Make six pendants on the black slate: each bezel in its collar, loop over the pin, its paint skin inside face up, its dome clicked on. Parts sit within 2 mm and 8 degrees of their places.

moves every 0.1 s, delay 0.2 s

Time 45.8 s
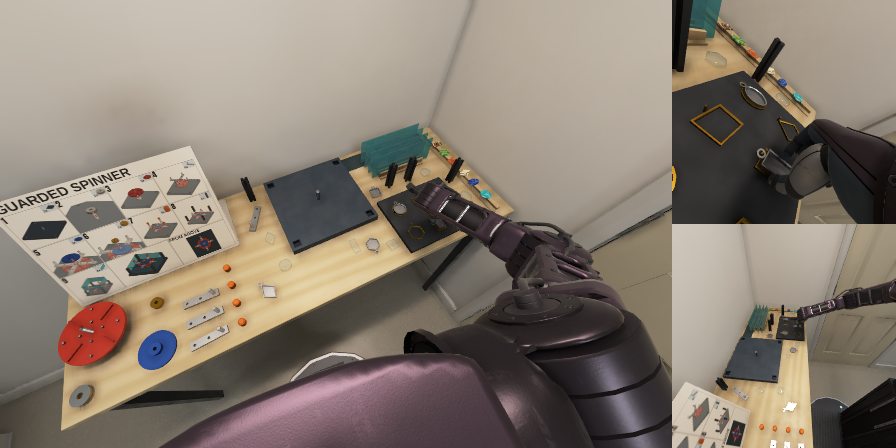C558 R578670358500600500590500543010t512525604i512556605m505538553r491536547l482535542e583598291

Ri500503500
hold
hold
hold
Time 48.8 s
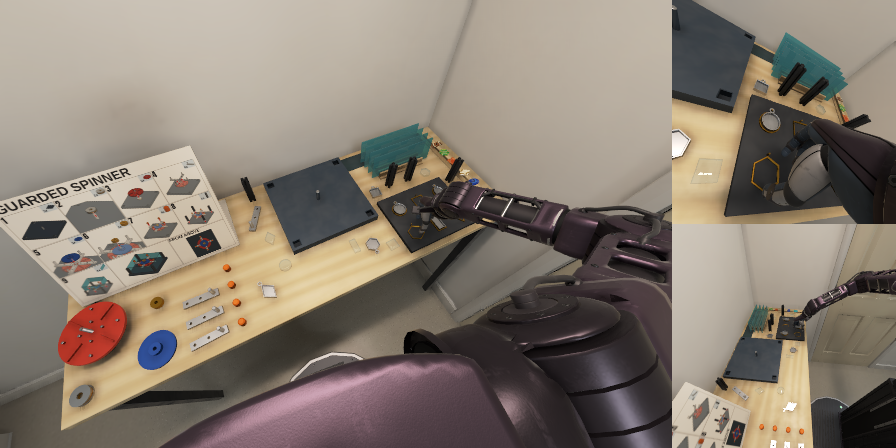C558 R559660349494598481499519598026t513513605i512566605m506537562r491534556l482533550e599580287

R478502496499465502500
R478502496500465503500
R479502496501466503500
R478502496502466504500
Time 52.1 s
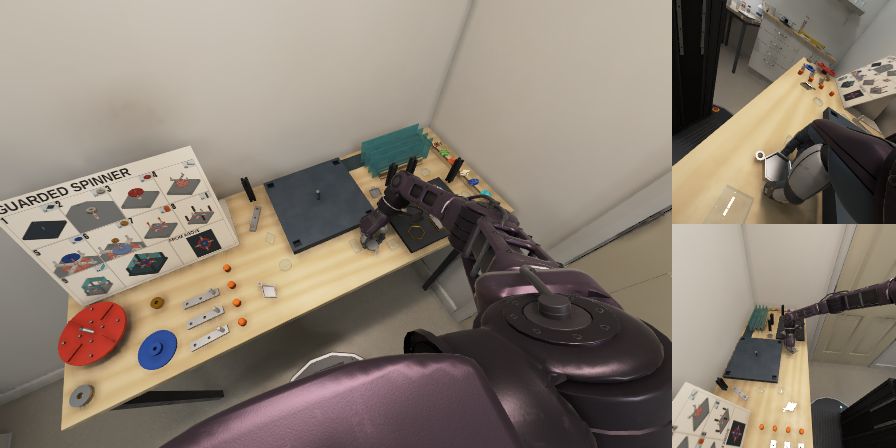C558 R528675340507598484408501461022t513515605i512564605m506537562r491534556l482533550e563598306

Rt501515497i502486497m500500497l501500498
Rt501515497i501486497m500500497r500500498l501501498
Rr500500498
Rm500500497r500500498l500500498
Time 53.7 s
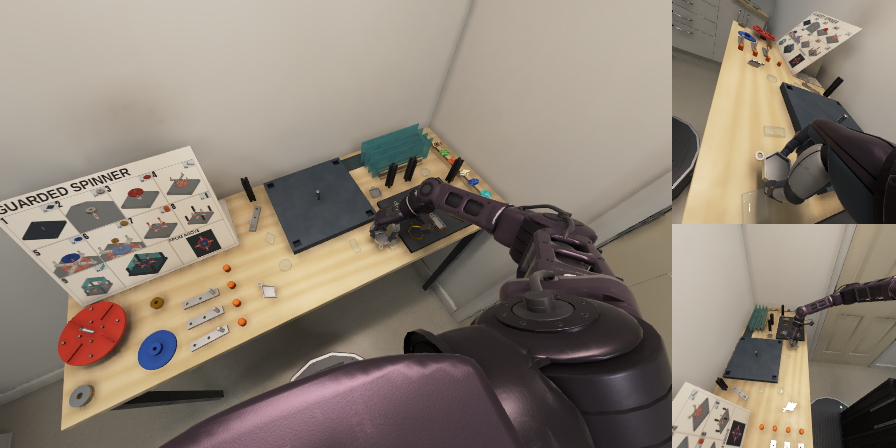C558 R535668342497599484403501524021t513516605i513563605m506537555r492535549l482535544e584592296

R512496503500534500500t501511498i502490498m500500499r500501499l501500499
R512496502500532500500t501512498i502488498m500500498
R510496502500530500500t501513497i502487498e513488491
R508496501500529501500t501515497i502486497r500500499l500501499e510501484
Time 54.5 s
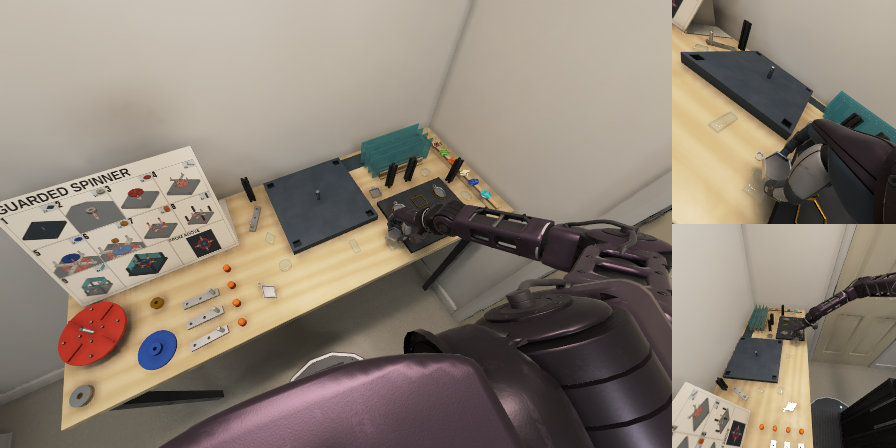C558 R544665344484598492456500590021t513517605i513562605m506538553r492536547l482535543e597585285

R513497504500535500500t501512498i502488498
R512497503500534500500t501513497i502487497
R512496502500534499500t501515497i502486497
R511497502500534499500
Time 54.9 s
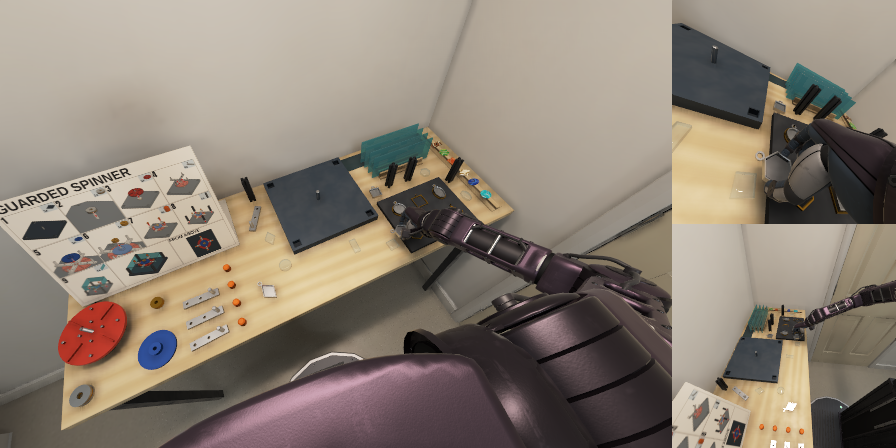C558 R549664346482598499495500600021t513516605i512562605m506538553r492536547l482535543e597594275

R511498502500534499500
R510499503500534500500e479522497
R510501503500533500500e478521501
R510504503500532500500e475520503
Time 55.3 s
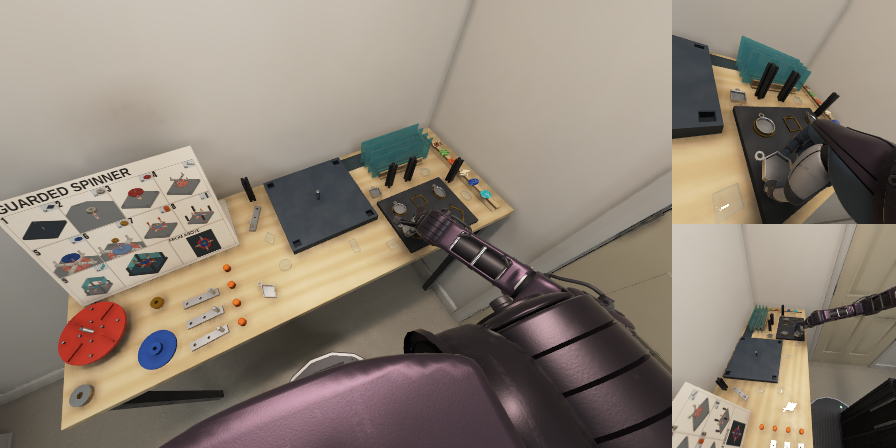C558 R555663347485598508547500588021t513517605i513562605m506538553r492536547l482535543e591604269

R509507502500529499500e475519504
R507506504501526499500e459529496
R505506503501521500500e438539485
R504507499499516500500e437534485
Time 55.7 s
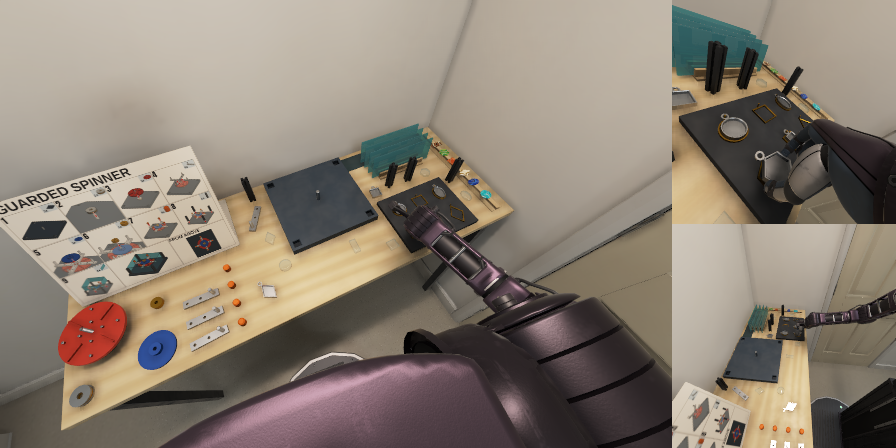C558 R560664348490598514579499561021t513517605i513562605m506538553r492536547l482535543e582611269

R503506497499510499500e460518492
R501503499
Rt501513498i501488498
Rt501508499i501492499
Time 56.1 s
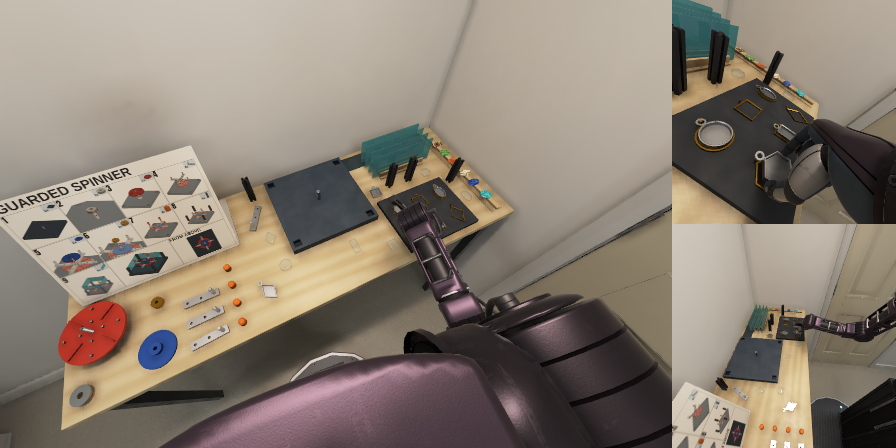C558 R562666349492598516590500544021t513517605i513562605m506538553r492536547l482535543e562623265

Rt501507499i501494499m500499501l500499501
Rm500499502r500500501
Ri500493499
R498499500l501500501
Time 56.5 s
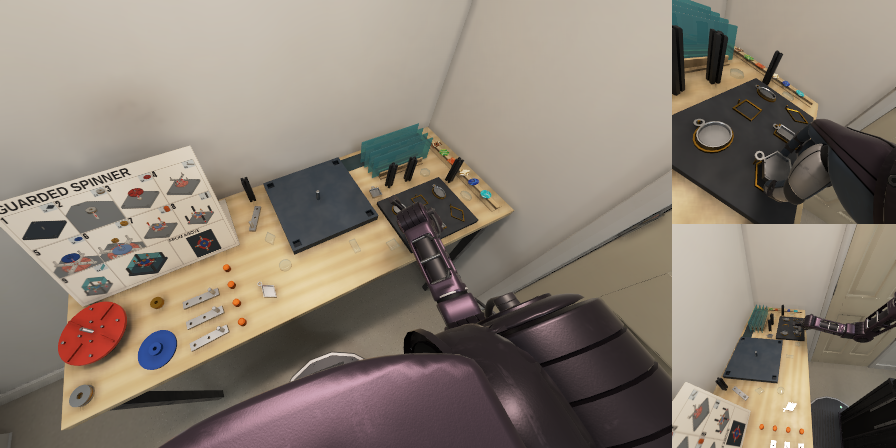C558 R562667349493598516590499544021t513516605i513563606m506538553r492536547l482535543e561624265

hold
hold
hold
R499503499500499500500e496501498
R499507499e493503497
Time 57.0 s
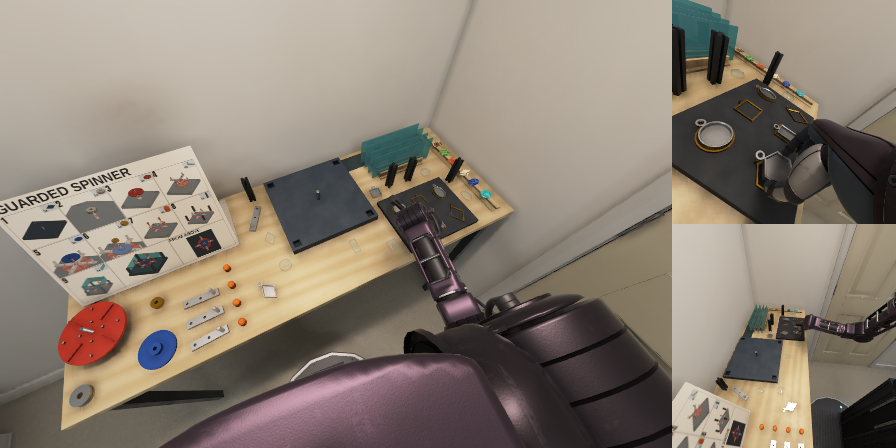C558 R561667349493598516590499544021t513517605i512563605m506537555r492536548l482535544e561624265

R499508499500499500500t500507499i501492499e492503497
R499506500e492503498
R500504500e492502498
Rt500506499i501494499e492502499
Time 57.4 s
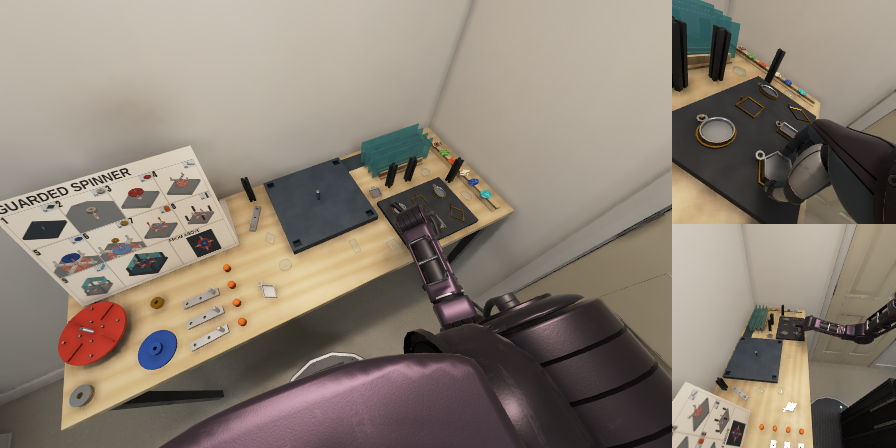C558 R561669349492598516589500545021t513517605i512563605m506537555r492536548l482535544e559624264

Rt500502500i500498500
R499500499t500499500i500501500
Rt500497500i500503500
Rt500497500i500503500
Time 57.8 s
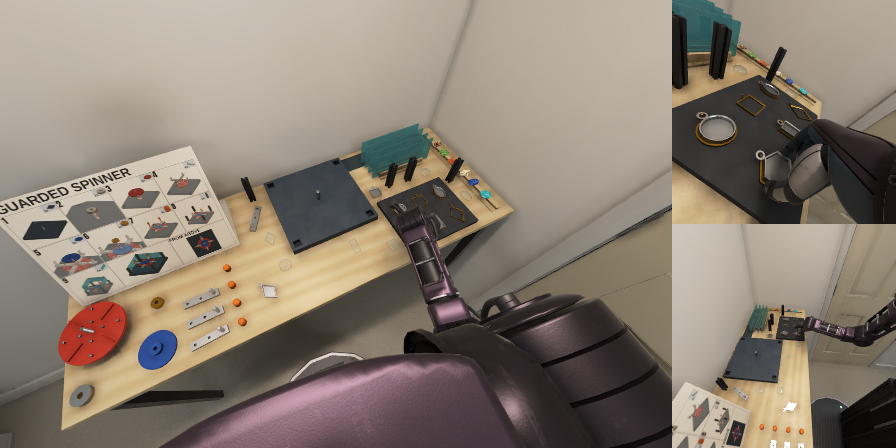C558 R562670349492598516589500545021t513516605i512563605m506537555r492536548l482535544e556625264

hold
R499498499t500498500m500500501r500500501
R500491498t500499500m500499504r500499503l500498502e496502498
R501483496i501500500m500500505l501498503e492503495
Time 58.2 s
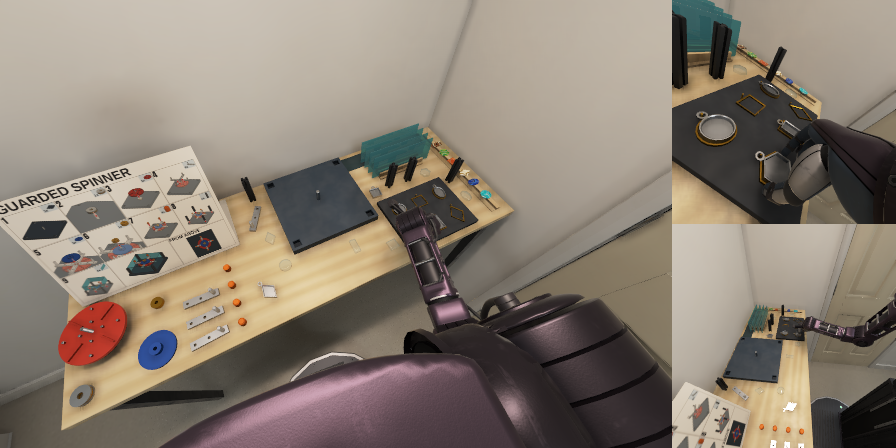C558 R562670349492598516589500545026t513513605i512566606m506537555r492536548l482535544e556625263

R503481492m500500505r500500503e495503493
R503485491i500499500m500500504r500500503l500500504
R502492493r500500502
Rr500500502
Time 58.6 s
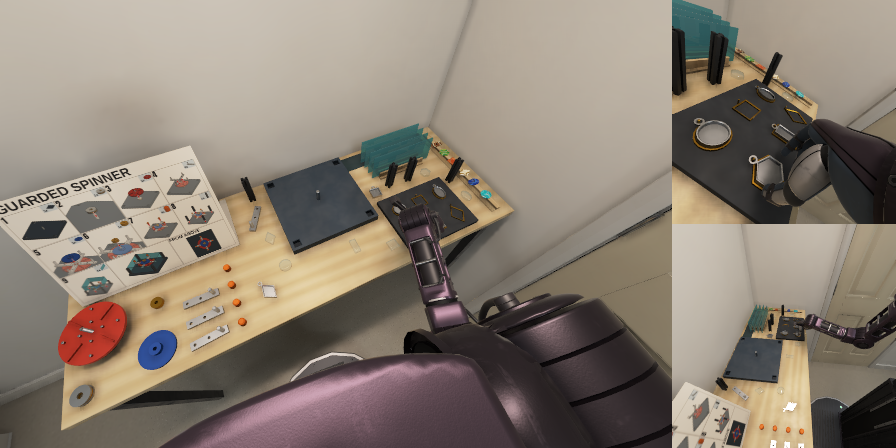C558 R562665347492598516589500545027t513512605i513566606m506537559r492535551l483533547e554626261

Rt499501500m500500501
Rr500500501
Rr500499501
R494499498500496500500t500503499i501496499
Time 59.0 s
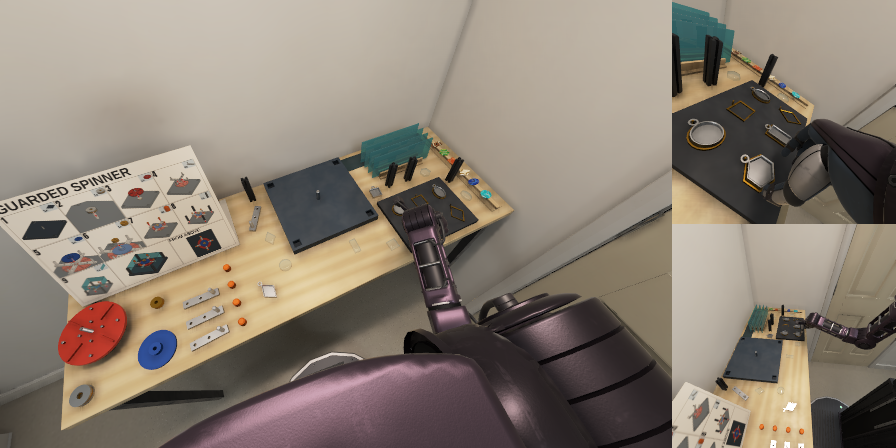C558 R563663346492598516589500545026t513513605i512565606m506536562r492535554l482533550e554626260

R486499495499489500500t501508499i501491499m500500499r500499500l500500499
R475500491499480499500t500504500i500496500m499500500r500499500l500499500e500501485
R465500488499472499500t500499500i500501500r500500501l500500501e500501480
R459500486499468498500t500497500m500500501l500500501
R457500486498466498500i500503500
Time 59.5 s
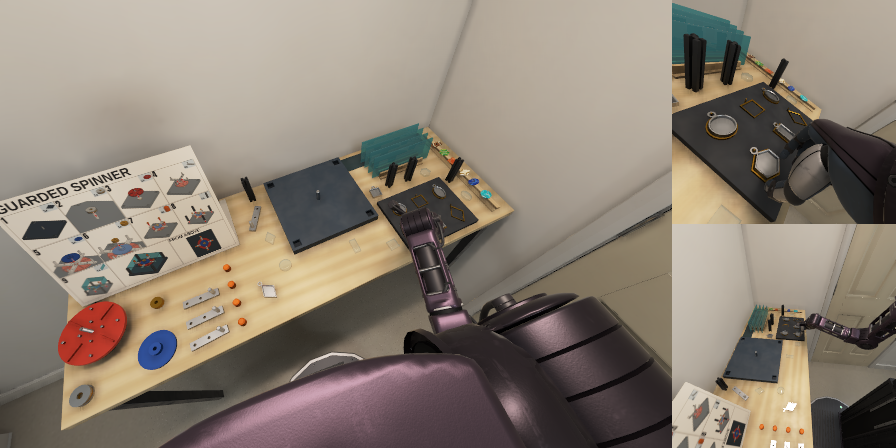C558 R558663344491599514582500557017t513518604i513559605m505536562r492534555l482533549e555626257

R458500486498466498500
R457500486499465499500
R457500486499466499500
R456500485499466499500
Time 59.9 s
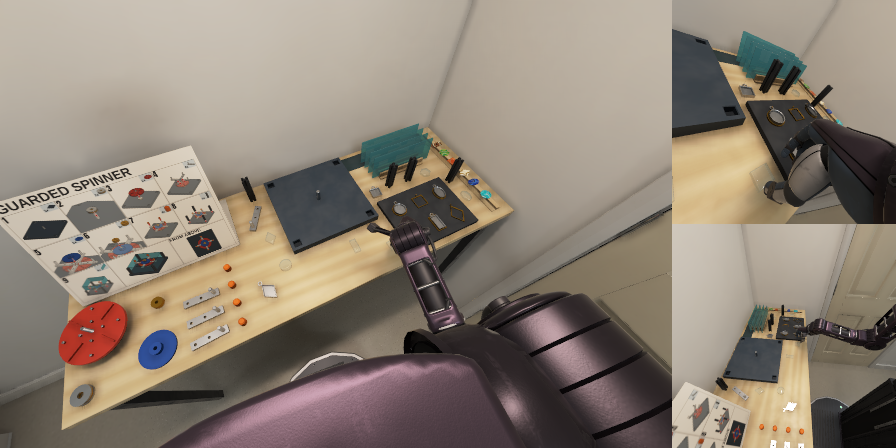C558 R542663338489599507548499587022t513516604i513563605m505536563r492534556l482533550e559626251

R457500486499466498500
R457500486500465498500
R457500487500465499500
R457500486500466499500
